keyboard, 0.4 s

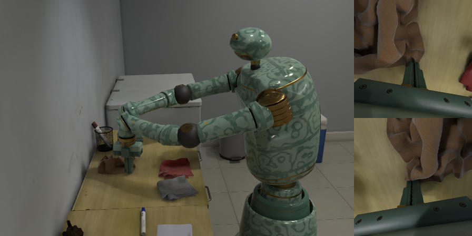R -221 719 1572, 0 100 1, -100 0 -6, 2. L -217 719 1435, -1 100 1, 99 1 -17, 2. Base. Camera 1482, -1 33 94, 100 3 0

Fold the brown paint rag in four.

R> d1 r10 w1 L> r10
